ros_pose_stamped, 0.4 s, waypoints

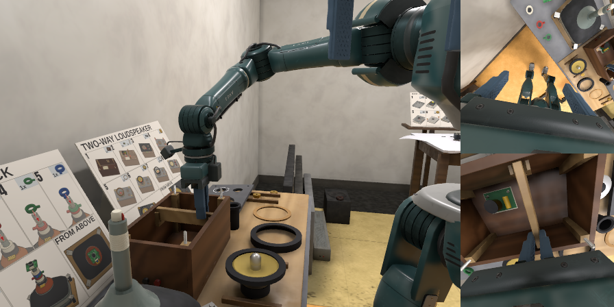R 431 -334 121, -3 1 -100, -59 -81 1, 11. L 401 114 445, 0 0 -100, 0 -100 0, 110. Base. Camera 630 328 417, -36 -90 -23, -93 38 -1
right_pose: {position: {x: 0.4313, y: -0.3341, z: 0.1211}, orientation: {x: -0.951, y: 0.310, z: 0.016, w: 0.000}}
right_gripper: {position: 0.0108}
left_pose: {position: {x: 0.4007, y: 0.1138, z: 0.4446}, orientation: {x: 1.000, y: 0.001, z: 0.001, w: 0.000}}
left_gripper: {position: 0.1100}
base: {forward: 0.0000, left: 0.0000, turn_left: 0.000}

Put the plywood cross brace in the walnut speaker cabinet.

right_pose: {position: {x: 0.4319, y: -0.3348, z: 0.1181}, orientation: {x: -0.951, y: 0.310, z: 0.012, w: -0.002}}
right_gripper: {position: 0.0238}
left_pose: {position: {x: 0.4013, y: 0.1135, z: 0.4444}, orientation: {x: 1.000, y: 0.001, z: 0.000, w: 0.000}}
